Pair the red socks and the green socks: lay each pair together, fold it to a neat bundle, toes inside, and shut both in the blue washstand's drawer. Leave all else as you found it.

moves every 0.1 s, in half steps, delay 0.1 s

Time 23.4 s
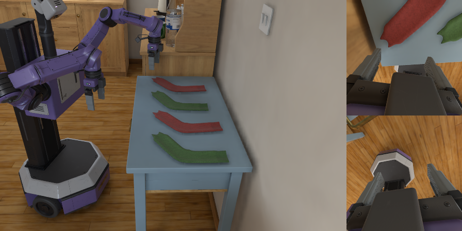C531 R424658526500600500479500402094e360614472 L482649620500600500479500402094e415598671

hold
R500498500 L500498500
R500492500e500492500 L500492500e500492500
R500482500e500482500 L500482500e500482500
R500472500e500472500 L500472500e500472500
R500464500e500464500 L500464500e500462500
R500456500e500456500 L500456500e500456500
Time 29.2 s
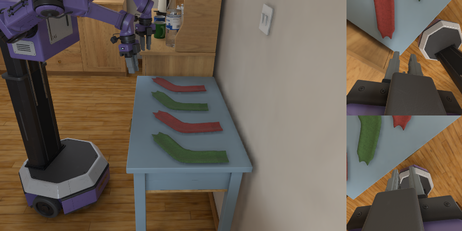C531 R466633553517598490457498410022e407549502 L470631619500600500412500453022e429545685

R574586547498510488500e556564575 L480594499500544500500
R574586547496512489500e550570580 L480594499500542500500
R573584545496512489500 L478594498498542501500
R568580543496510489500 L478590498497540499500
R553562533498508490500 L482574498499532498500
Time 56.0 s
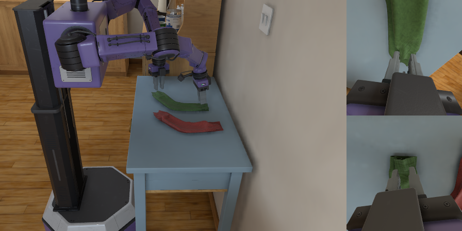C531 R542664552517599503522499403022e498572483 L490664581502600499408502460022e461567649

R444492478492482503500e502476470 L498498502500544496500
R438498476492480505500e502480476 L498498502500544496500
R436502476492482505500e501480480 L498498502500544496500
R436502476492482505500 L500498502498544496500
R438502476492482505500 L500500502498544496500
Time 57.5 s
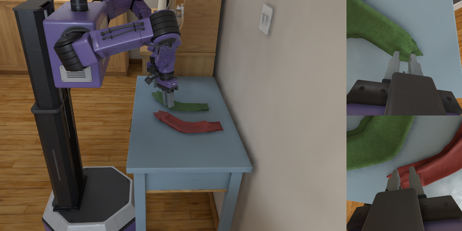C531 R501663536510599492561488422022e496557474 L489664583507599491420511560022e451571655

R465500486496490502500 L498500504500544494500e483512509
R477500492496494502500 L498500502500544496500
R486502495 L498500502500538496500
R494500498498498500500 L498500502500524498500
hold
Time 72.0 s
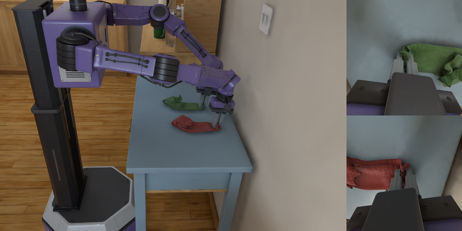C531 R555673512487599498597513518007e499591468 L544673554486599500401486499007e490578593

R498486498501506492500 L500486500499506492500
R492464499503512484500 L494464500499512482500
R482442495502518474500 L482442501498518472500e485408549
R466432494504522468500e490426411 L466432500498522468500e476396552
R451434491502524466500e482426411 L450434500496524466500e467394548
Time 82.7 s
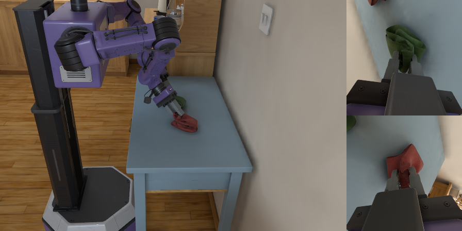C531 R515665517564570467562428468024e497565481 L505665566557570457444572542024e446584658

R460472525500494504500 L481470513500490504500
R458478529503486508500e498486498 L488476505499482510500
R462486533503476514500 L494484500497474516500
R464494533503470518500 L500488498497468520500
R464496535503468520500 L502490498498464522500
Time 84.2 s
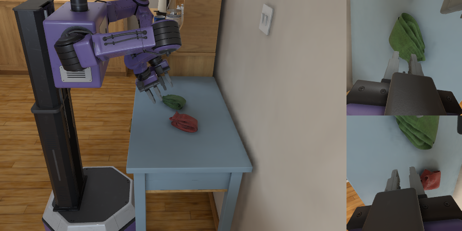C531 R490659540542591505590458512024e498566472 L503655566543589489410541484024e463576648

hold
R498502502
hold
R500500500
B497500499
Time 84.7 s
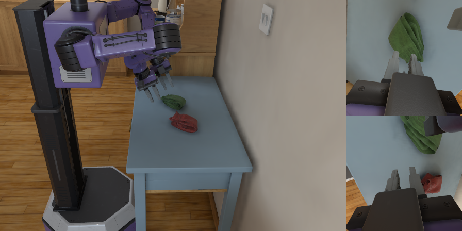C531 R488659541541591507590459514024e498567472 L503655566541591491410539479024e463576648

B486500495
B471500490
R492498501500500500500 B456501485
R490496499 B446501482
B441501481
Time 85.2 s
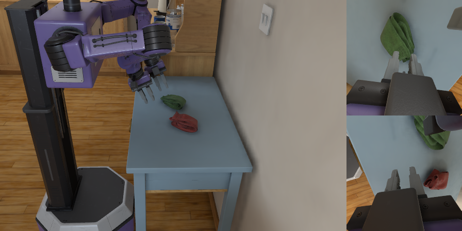C531 R476659537540591505591460511024e479567467 L491655561541591489409539482024e451576644

B440501481
B444501481
B451501484
B463501488
B478500493
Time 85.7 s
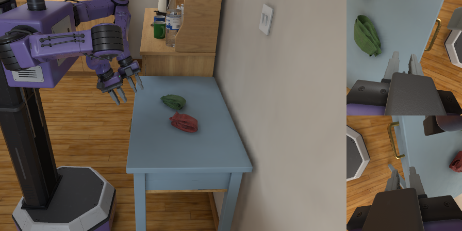C531 R446658531541591503591459505024e448567461 L463654554541590487409539488024e431576640

hold
hold
hold
hold
hold
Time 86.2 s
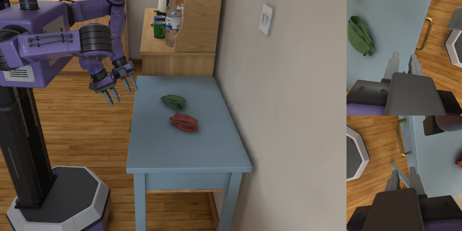C531 R444659530540591502591460505024e446567461 L461655554540591486408539489024e430576640

hold
hold
hold
hold
hold
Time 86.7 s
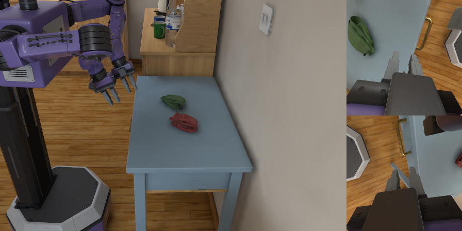C531 R444659530540591502591459505024e446567461 L461655554540591486409539489024e430576640

R503518506500500490512 L515500503499492504540
R506538513501500482500 L536502506500484510540
R510558521501500471500 L554502509499476514540
R512568524502500463500e502554581 L565502511499470518540
R511574527503500459500 L569502512499468518500e522496474
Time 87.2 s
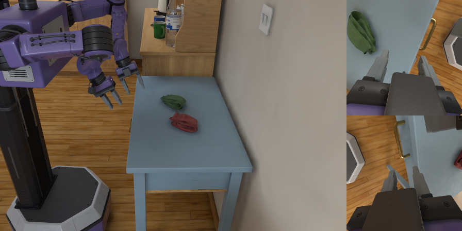C531 R445666533552586502586448504036e447573472 L467655555536593490408533479078e432575637

R511576528503500459500 L571502512500466520500
R511576528503500459500e480600573 L571504512499466518500
R513574528503500459500e474624545 L571502512497466519500
R515572526503500459500e467638520 L569502512499468518500
R520568523504500463500e462630505 L571502510500468520500
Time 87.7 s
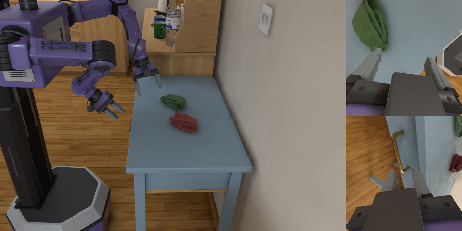C531 R448683539576565504565424503036e442596486 L484656558522597497413518455094e438574630

R533560516502498475500e469598487 L571502510500466520500
R544550508500498488500e479560485 L571502510497466519500
R549538503e490526492 L569502510499466518500
R545530500 L567502510499468518500
R537524502 L556500508499474514500
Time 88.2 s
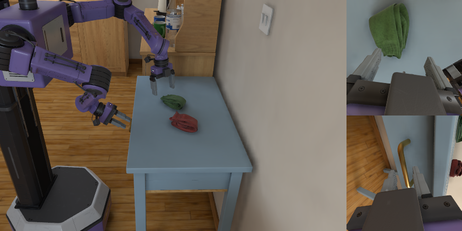C531 R457695542585553504553415503036e438610484 L500656560506600500426505433094e444576619

R531518501 L541500505500482510500
R518512501 L523500502501490504500
hold
L500500502500498500500
hold
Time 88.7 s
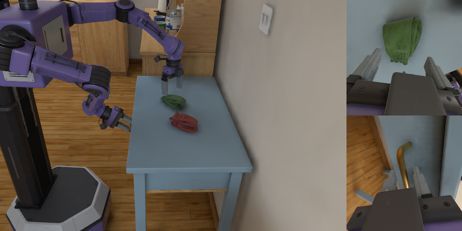C531 R462698543585553505553415503036e437610485 L507657561500600500434500425094e446577614

hold
R500498500500500500464 L499520504
L499540506e502522500
R502498500 L499558506e500536498
L499560504
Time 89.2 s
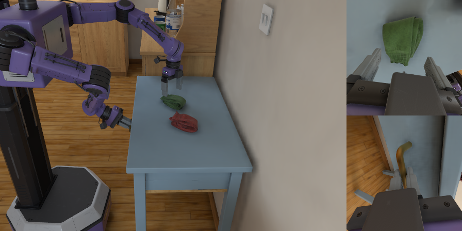C531 R462698543585553505553415503012e438610485 L506661562500600500434500425094e446580614

L498556502
R496502499 L498550500
R484502499 L500540500
R465502498 L500532500
R436502495 L500518500
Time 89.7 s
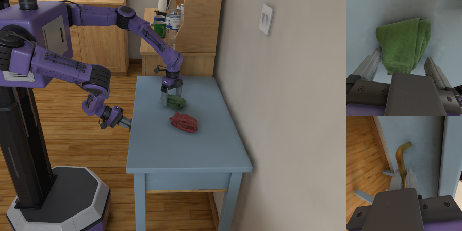C531 R461698543585553505552415504012e438610485 L506673562499600500434500425094e447586611

R410502494e483534497
R395502494e477544496
R393502493
R391502493
R391502493
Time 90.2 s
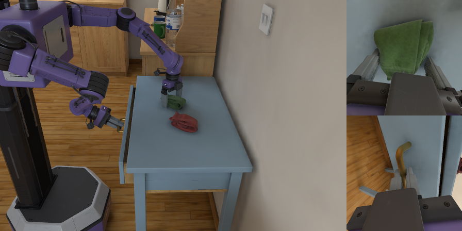C531 R443698542585552504552415503012e433619485 L507674562500600500434500425094e447586611

R391502493
R391502493e454558492
R393502493
R399502494
R418502494
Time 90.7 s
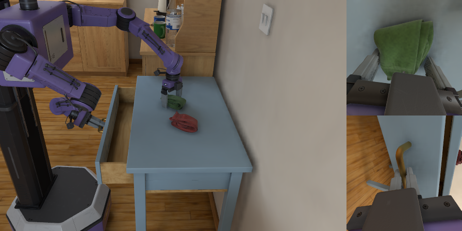C531 R421698540586552504552414504012e422631484 L507674562500600500434500425094e447586611

R440502496 L498500498
hold
R484502499
hold
hold
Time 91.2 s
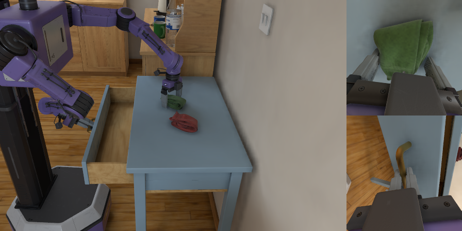C531 R413698540585552504552415504012e419634483 L507674562500600500434500425094e447586611

L498502498500500500460
L498502500500500500460
L498502500500500500460
L500500500500500500490
L500500500500500500490
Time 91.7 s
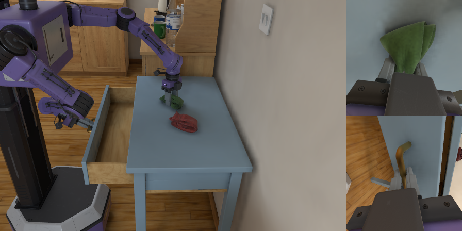C531 R413698540585552504552415504012e419634483 L506674562500600500434500425044e447586611

L500494502500500500490
R492502499502500502500 L500476500500500500496
L498456500e500480510
L492436499e494470521
L480428500500498500500e491464530
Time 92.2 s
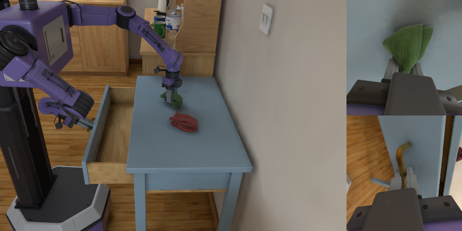C531 R413698540585552504552415504012e419635483 L506668562500600500434500425024e446583613

L457432498500488500500
L431448498500474500500
L404468497500464500500
L388484498500460502500e471468552
L377494495500458502500e468474550
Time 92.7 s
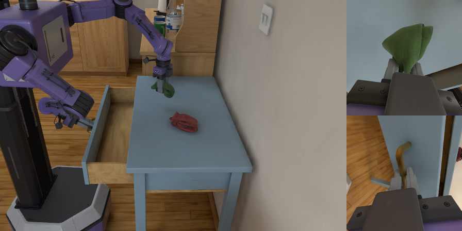C531 R413698540585552504552415504012e419634483 L490657562501600500449501414023e441572624

L375496496500456502500e469476544
L373498496500456502500e472474536
L373496496500456502500e472478536
L373496496498458502500
L375500496498458502500
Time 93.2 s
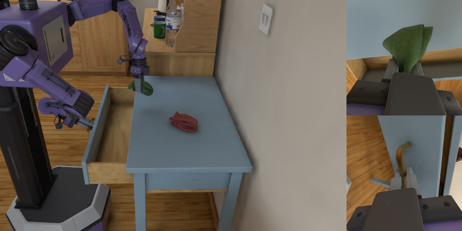C531 R413698540585552504552415504012e419634483 L462657561501600500481500402023e435567633

L387514496500458502500
L404532497500462502500e498504502
L431560498500474502500e511530492
L455586498e520550486
L477604498e526560477
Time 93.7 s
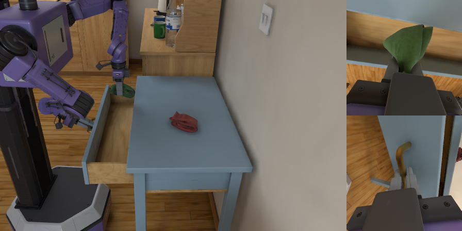C531 R413698540585552504552415504012e419634483 L443666560500600500505500400023e435570633

L490610500e524562477
Re496504501 L496610501e520568474
L498608500e516570475
L500602500
L500590500
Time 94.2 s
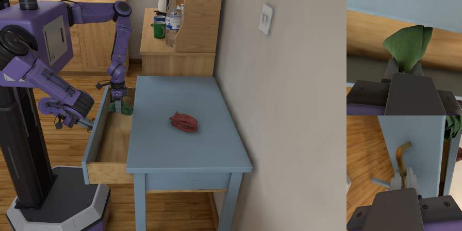C531 R413698540585552504552415504012e419634483 L441691560499600500505500400023e440585627

L500570500
L500554500500500498500
L500544500
L500536500
L498524500
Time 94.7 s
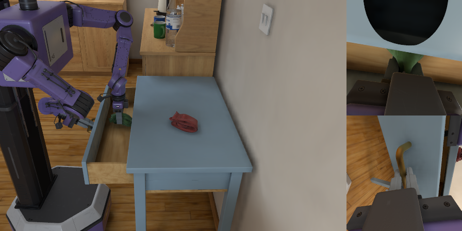C531 R413698540585552504552415504012e419634483 L442705560500600500505500400023e441593622

hold
hold
hold
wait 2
L500498498500500500540
L500498500500500500540
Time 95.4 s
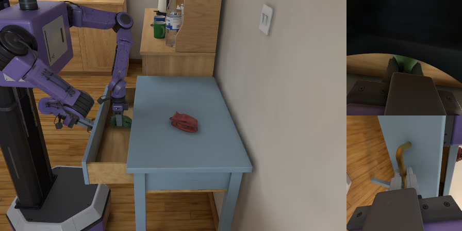C531 R413698540585552504552415504012e419634483 L441706560500600500505500400029e441594622

L500498500500500500540
L500500500500500500525
hold
hold
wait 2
L498486500e495498509
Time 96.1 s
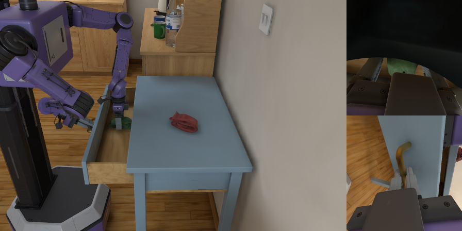C531 R413698540585552504552415504012e419634483 L442706560500600500505500400084e441594622

L498464500
L500440500
L500422500
L500406500e492442524
L500390500e487434529
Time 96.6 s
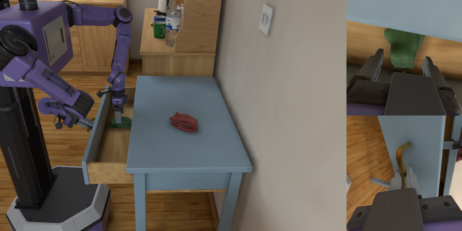C531 R413698540585552504552415504012e419634483 L442692560500600500505500400084e440585626

L500380500e481428530
L498374500e477426529
L503374495e476426525
L514376489e478428516
L539396477500506498500e491442495
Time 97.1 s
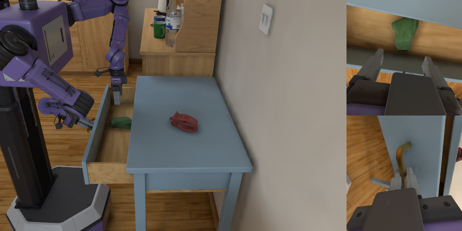C531 R413698540585552504552415504012e419634483 L443664560500600500505500400084e435569633

L570428459499516494500e512464474
L595462442498524490500e532486450
L608486434498526488500e542504438
L612498431498526488500e542516438
L612502431496526489500e539520434
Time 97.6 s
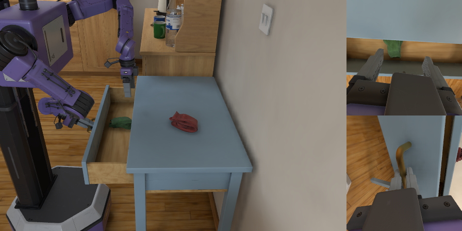C531 R413698540585552504552414504012e419634483 L463655548506600498489499401084e441565623

L612502431496526489500e535522435
L612502431496524489500e532526431
L612500431496524487500e529534434
L612502431496524487500e526540430
L614502431496526487500e523542425
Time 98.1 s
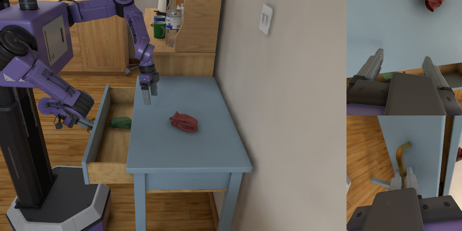C531 R413698540585552504552414504012e419634483 L488655532514599494470498405084e448572607

L614502431498526486500e518542420
L612500431498526486500
L608502434496524487500
L591502443496520489500
L570502457496514491500
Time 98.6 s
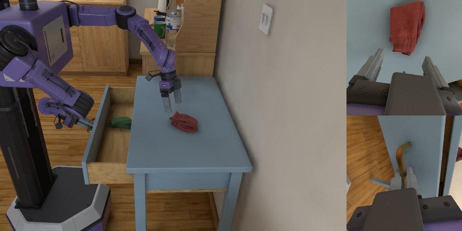C531 R413698540585552504552414504012e419635483 L513656517520597488452499412084e451581587

L542500474499510494500
hold
hold
L500500500
L500500500
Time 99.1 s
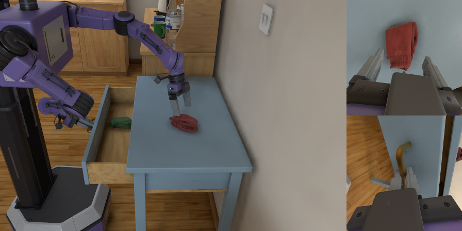C531 R413698540585552504552415504012e419634483 L518656514521597487448500415084e450583581

hold
hold
L500520502500500498510
L501540504
L499558504e498536490
L500558502e494540489
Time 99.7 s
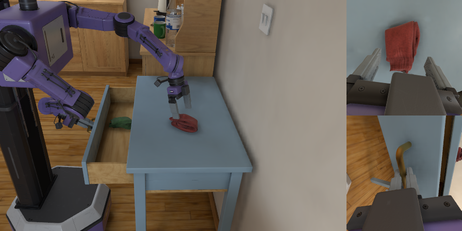C531 R413698540585552504552415504012e419634483 L518662514522597487448500415094e450586580

L498556500
L498550500
L498540500500500500500
L500530500
hold
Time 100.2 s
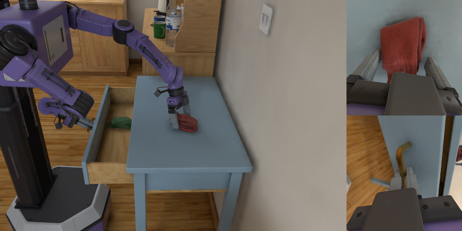C531 R413698540585552504552415504012e419634483 L518673514522597487448500415094e449593577

hold
L500502500
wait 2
L500502500500500500460
L500504500500500500460
L500502500500500500460
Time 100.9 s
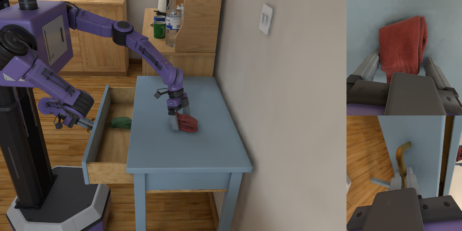C531 R413698540585552504552415504012e419634483 L518673514522597487448500415064e449594577

L500502500500500500490
L500500500500500500490
L500496498500500500490
L498476498500500500490
L498454500500500498490
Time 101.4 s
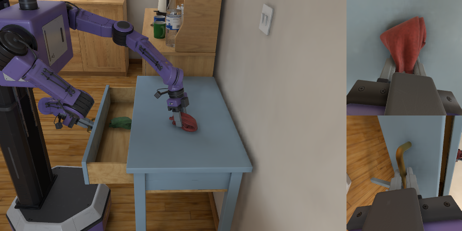C531 R413698540585552504552415504012e419634483 L518673514522597487448500415034e449593577

L490434502
L476428504500498500497e512454543
L446436506501488506500e509448549
L417450511502478510500e506448556
Re498500498 L389470514504472513500e501448553
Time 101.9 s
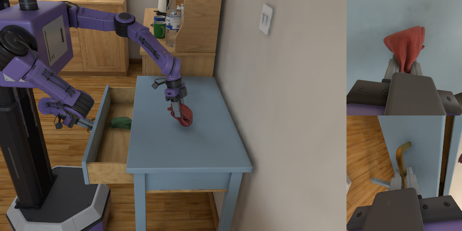C531 R413698540585552504552415504012e419634483 L512659515522597487451500413022e451582587

L375486516504470513500e500454545
L369496515505470515500e496456537
L369498515503470516500e495460531
L367498516503470516500e494462525
L367498516502470514500e494464521
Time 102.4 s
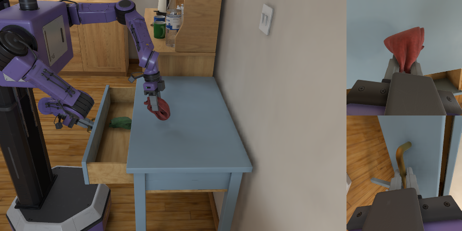C531 R413698540585552504552415504012e419634483 L485657518514599494473498404022e450572596

L366498514504470513500e494464511
L368500513505470515500e494466503
L368510513505468517500e496474499
L377522514505468515500e498486490
L401552512504476511500e503510485
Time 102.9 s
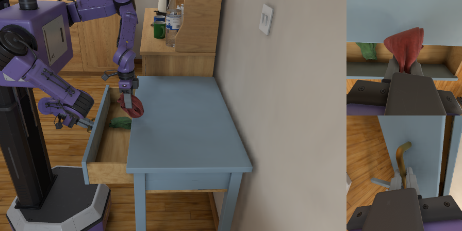C531 R413698540585552504552415504012e419634483 L455657521504600499496499400022e449565597

L432580506501486508500e509534480
R494502499 L464604502e511560472
L484612501e510570476
L494616501e508578474
L498614500e502578475
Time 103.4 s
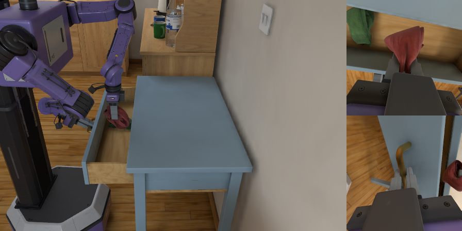C531 R413698540585552504552415504012e419634483 L444677523499600500505500400022e451577591

L500606500e498576476
L500594500e495568481
L500576500500500498500e493556485
L500560500
L500546500
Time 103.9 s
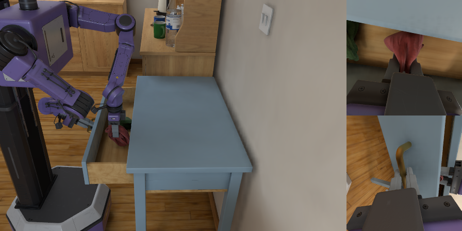C531 R413698540585552504552415504012e419634483 L444699523500600500505500400022e450592587

L500538500
L500524498
hold
hold
hold
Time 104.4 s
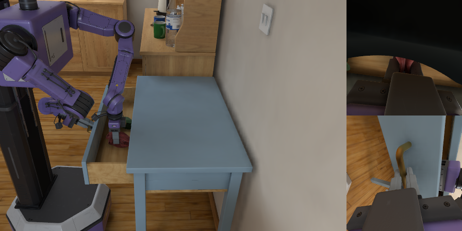C531 R413698540585552504552415504012e419634483 L444706523500600500505500400022e449595585

L498500500500500500540
L500500500500500500540
L500500500500500500540
L500500500500500500526
hold
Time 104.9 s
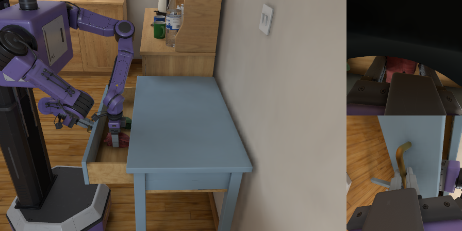C531 R413698540585552504552415504012e419634483 L444706523500600500505500400084e449595585

hold
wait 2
L498494500
L498476500
L500452500e506470513
L500428500e508454523
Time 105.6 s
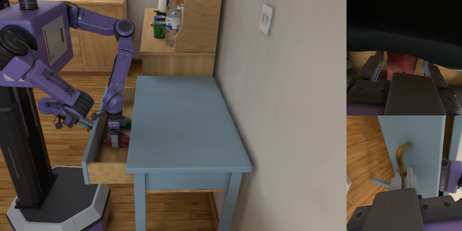C531 R413698540585552504552415504012e419634483 L443702523500600500505500400084e450592586

L500412500
L500394500
L500382500e502418524
L499374504e497414531
L498374513e492416544
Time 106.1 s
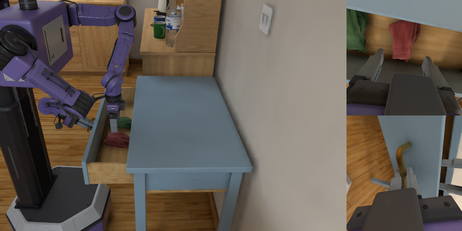C531 R413698540585552504552415504012e419634483 L443678523500600500505500400084e451576592

L498382533e484418560
L497394551e478428571
L496420556
L496446545
L497474527
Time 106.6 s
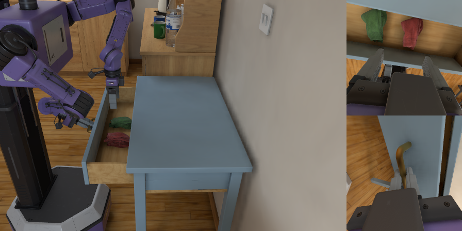C531 R413698540585552505552415504012e419634483 L443657532500600500505500400084e446561606

L500490512
hold
hold
hold
R508502499
R526502499
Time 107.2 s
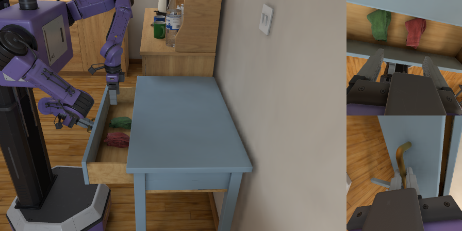C531 R413698540585552505552415504012e419634483 L443655534500600500505500400084e446560607

R555502502
R586502503
R604502504e554444505
R611502505e549446501
R613502504e545446500
